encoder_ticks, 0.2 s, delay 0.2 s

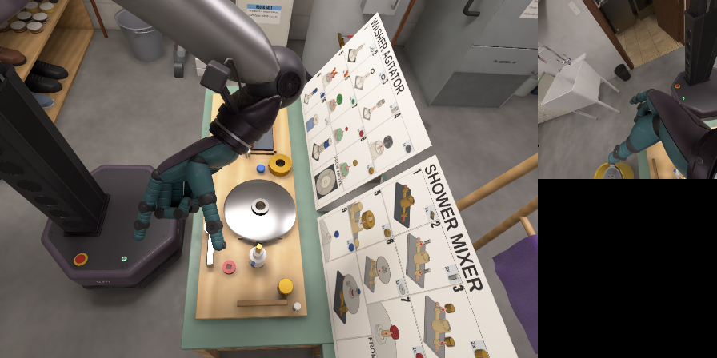R joints 50 74 38 72 95 -96 57, 428 -419 287, -6 -88 -47, -92 23 -33, 72, tips 15 -12 123, 15 105 124, 6 43 75, -10 40 66, -21 39 60. Torso joints 900. Base. Camera 506 -571 668, 10 53 -84, 100 -4 9
2614,2889,2483,2871,3129,959,2691,72,15,-12,123,15,105,124,6,43,75,-10,40,66,-21,39,60,900,0,0,2048

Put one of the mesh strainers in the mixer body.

2588,2895,2364,2888,2829,1060,2500,72,15,-12,123,15,106,124,6,43,75,-10,40,66,-21,39,60,899,0,0,2048
